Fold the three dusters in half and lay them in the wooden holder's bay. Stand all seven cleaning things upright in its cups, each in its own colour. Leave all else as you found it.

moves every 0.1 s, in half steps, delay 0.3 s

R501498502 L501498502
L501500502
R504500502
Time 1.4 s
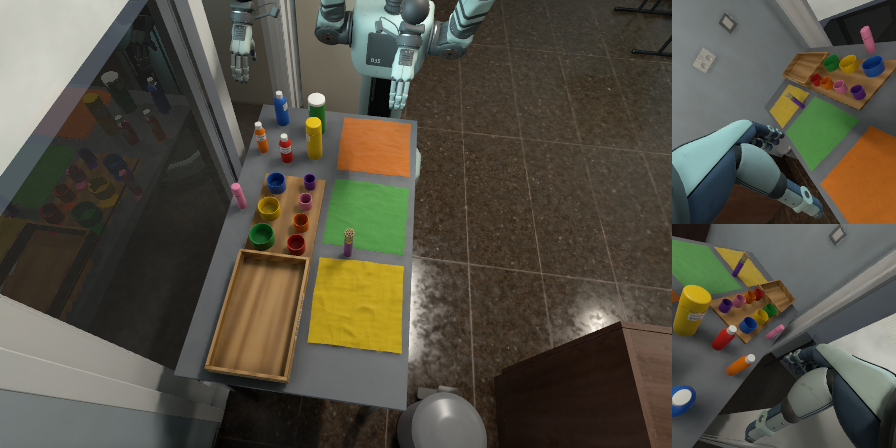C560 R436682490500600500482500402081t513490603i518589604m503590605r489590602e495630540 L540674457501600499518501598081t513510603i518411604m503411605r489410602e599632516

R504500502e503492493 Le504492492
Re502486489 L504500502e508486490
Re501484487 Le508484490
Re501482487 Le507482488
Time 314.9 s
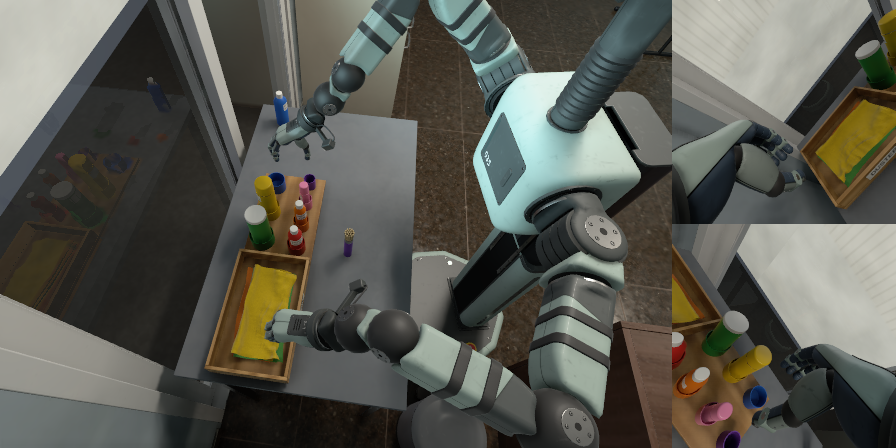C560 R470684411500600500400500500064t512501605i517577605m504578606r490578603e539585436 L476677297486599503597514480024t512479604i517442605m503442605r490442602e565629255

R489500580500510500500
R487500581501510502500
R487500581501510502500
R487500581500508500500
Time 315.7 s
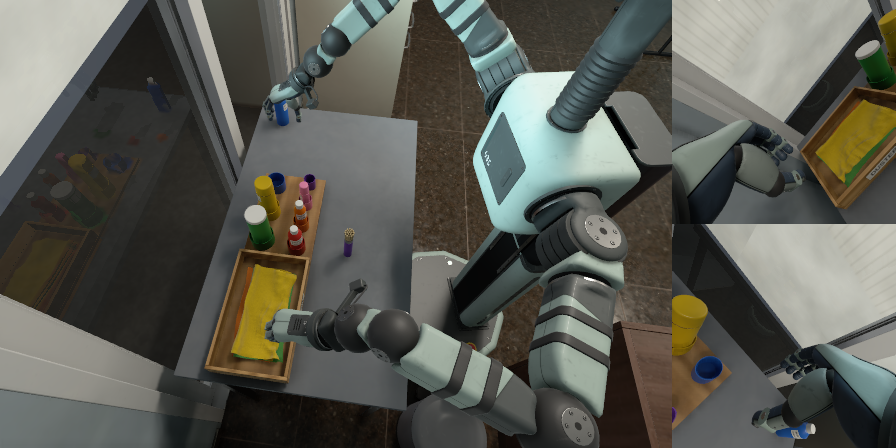C560 R463684446500600500401500515064t512501605i517577605m504578606r490578603e540589453 L476677297486599503597514480024t512479604i517442605m503442605r490442602e565629255

R487498581500510500500
R487500581500510500500
R486500579501510502500
R486498579501510502500
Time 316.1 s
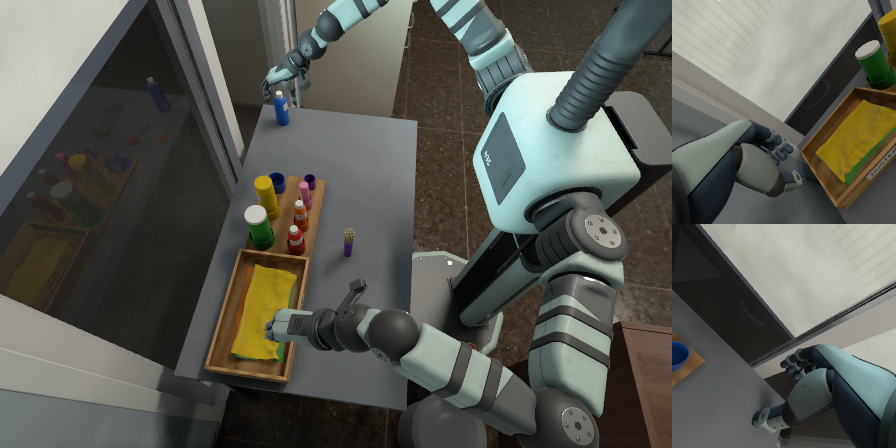C560 R459684463500600500402500522064t512501605i517577605m504578606r490578603e541594460 L476677297486599503597514480024t512479604i517442605m503442605r490442602e565629255

R488498578500510500500
R490502577500510500500
R489508573500508500500
R492522556503506501500
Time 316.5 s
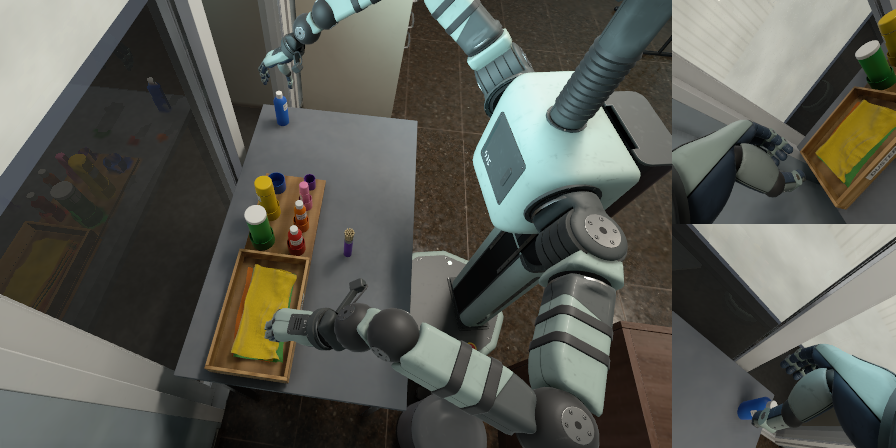C560 R455684481500600500404500529064t512501605i517577605m504578606r490578603e539599464 L476677297486599503597514480024t512479604i517442605m503442605r490442602e565629255

R495538539503504501500
R497552521
R502560506
R503552501
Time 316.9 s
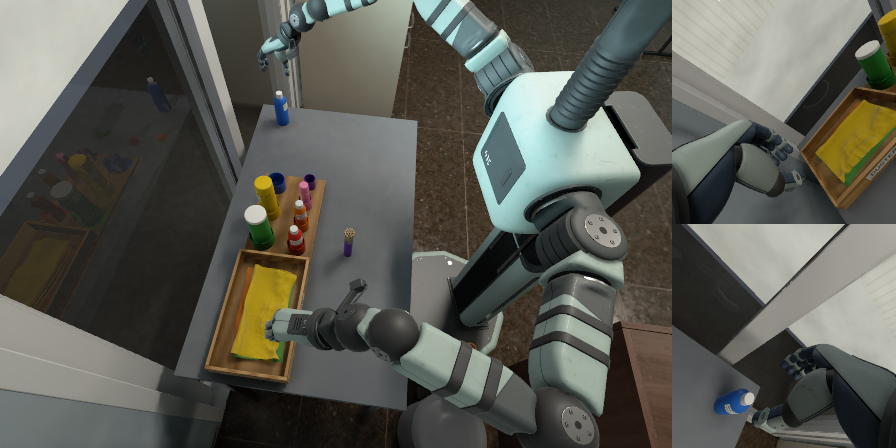C560 R452688494500600500406500534064t512501605i517577605m504578606r490578603e536608467 L476677297486599503597514480024t512479604i517442605m503442605r490442602e565629255

R504536499
R503518498
hold
R502498499
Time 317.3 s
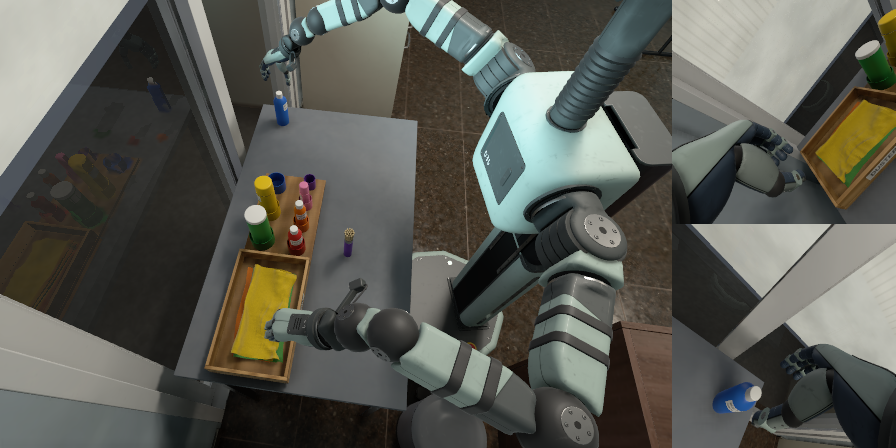C560 R452700497501600500406500535064t512501605i517577605m504578606r490578603e534615468 L476677297486599503597514480024t512479604i517442605m503442605r490442602e565629255

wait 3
R503498498
hold
R503496498
hold
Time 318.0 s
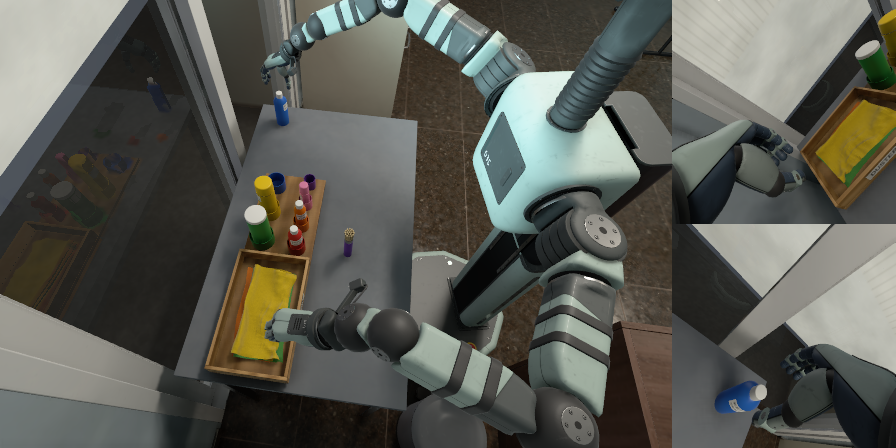C560 R452701496500600500406500535064t512501605i517577605m504578606r490578603e534616468 L476677297486599503597514480024t512479604i517442605m503442605r490442602e565629255

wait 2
R502506499
R503512501498502501500
R502520503
R501528504
